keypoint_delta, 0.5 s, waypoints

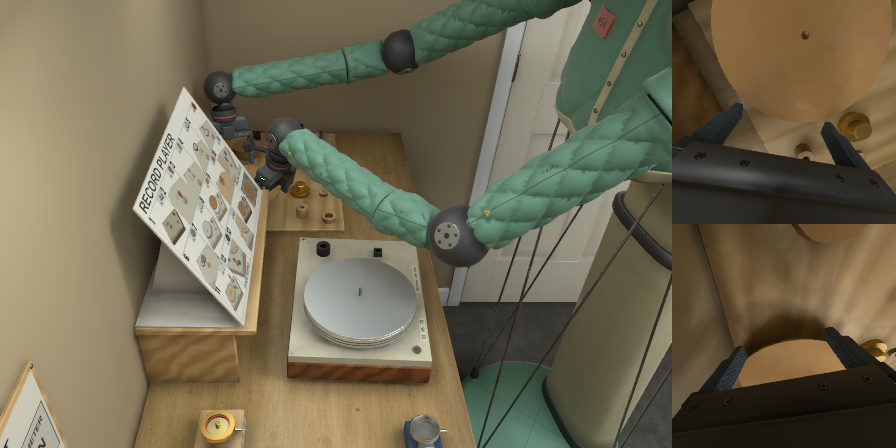R -262 901 1407, 9 96 -25, 94 0 34, 110. L -137 901 1243, -21 97 14, 57 0 82, 110. Base. Camera 1790, 2 62 79, 100 -4 0

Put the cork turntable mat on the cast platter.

R503511496 L498512505 B500500500
